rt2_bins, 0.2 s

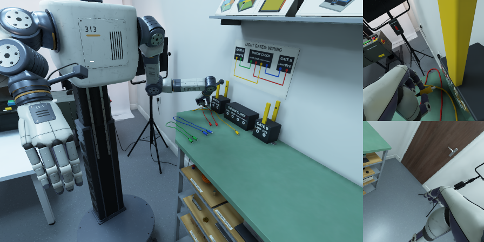R 456 -252 262, 0 0 -100, 100 0 0, 96, tips 15 -12 123, 21 106 124, 4 106 125, -13 107 122, -28 104 102. L 52 663 30, 11 23 -97, 98 -17 7, 2, tips 18 -34 106, 18 -57 108, 7 -46 62, -10 -43 56, -22 -42 51. Base. Camera 860 -307 546, -65 61 -45, 67 74 5

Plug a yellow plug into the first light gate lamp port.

0 128 128 128 128 128 128 0 128 128 128 128 128 128 128 128 128 128 128 128 128 128 128 131 139 128 128 128 128 255 128 128 128 128 128 128 128 128 128 128 128 128 128 128 128 128 128 128
